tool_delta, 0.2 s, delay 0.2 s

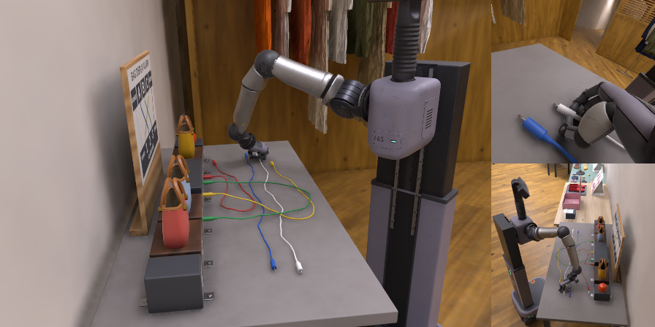R 31 564 1577, -9 87 48, 98 0 18, 3, tips 15 27 90, 16 47 92, 6 36 57, -8 34 51. Base. Camera 562, -1 35 94, 100 4 0

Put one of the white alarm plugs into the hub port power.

R513502477500500500497t500503500i501498499m500500500r500501500
